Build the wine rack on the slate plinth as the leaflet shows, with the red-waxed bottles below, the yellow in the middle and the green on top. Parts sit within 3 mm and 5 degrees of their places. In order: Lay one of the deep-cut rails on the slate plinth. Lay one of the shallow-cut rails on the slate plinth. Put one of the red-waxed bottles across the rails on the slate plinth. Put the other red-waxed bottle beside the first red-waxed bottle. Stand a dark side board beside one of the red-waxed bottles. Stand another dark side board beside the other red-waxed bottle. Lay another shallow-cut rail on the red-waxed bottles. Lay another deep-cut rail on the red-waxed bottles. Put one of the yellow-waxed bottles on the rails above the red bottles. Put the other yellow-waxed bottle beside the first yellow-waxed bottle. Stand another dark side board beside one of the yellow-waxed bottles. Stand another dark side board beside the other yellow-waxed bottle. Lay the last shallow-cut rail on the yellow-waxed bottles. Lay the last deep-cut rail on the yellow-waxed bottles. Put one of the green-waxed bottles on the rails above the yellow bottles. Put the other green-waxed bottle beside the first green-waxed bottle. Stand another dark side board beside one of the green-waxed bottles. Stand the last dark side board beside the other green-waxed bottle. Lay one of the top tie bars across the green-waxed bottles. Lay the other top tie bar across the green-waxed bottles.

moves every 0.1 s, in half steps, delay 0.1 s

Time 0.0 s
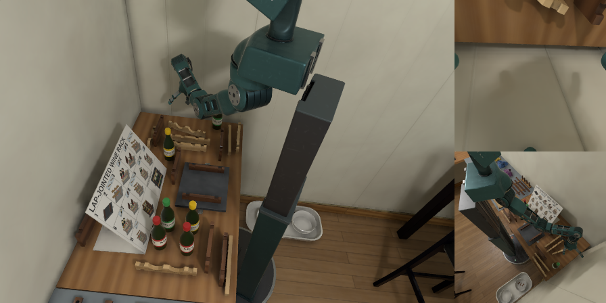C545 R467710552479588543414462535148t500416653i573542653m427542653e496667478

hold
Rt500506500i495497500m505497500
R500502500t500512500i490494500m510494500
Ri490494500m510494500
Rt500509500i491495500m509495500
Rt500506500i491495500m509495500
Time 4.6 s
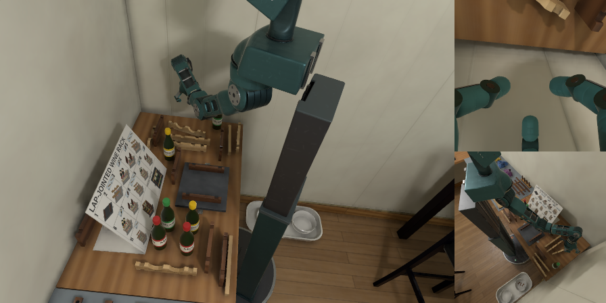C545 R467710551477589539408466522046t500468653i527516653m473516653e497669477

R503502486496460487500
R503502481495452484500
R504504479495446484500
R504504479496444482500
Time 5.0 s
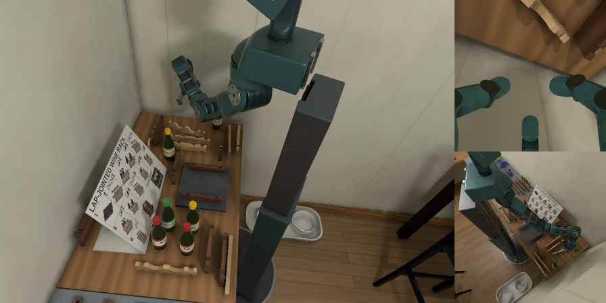C545 R467710547475592530403476496046t500468653i527516653m473516653e497671475

R502506479496444482500
R502506479496444482500
R502506479496444482500
R502506479496444482500
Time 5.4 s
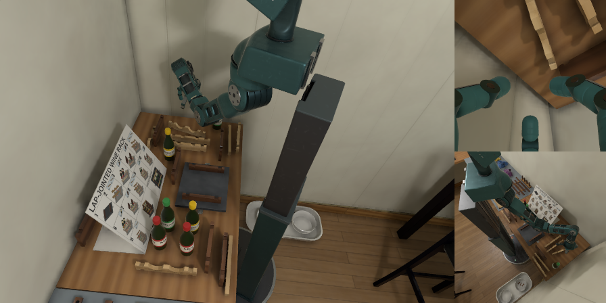C545 R468712543478596517410487458046t500468653i527516653m473516653e498674472

R504508479494444481500
R504510479494444481500
R501512480496446482500
R501516480497448483500
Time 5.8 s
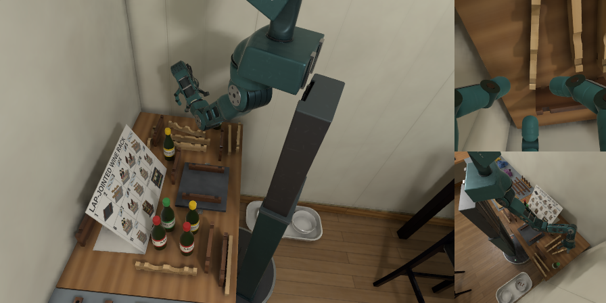C545 R469714538488599504437496423046t500468653i527516653m473516653e499676469

R501520480497448483500
R501524485496456485500
R501526489497468487500
R501520494499480493500
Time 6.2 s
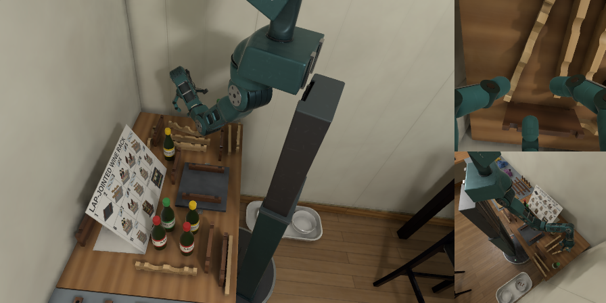C545 R469719534499600500464500407046t500468653i527516653m473516653e499679465

hold
R501504498
hold
R500500500
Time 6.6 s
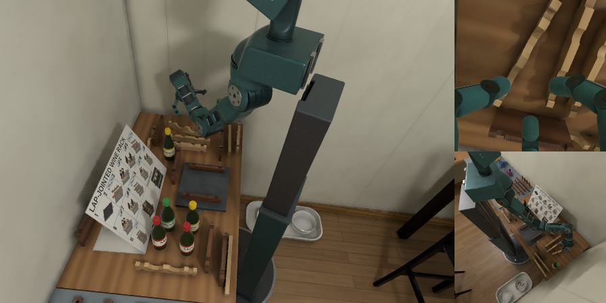C545 R470720534500600500468500405046t500468653i527516653m473516653e500680464

R499510502
R499530506
R502554510
R502568514
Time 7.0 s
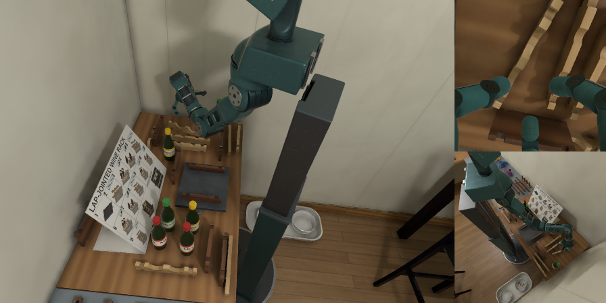C545 R469724534500600500468500405046t500468653i527516653m473516653e500680464

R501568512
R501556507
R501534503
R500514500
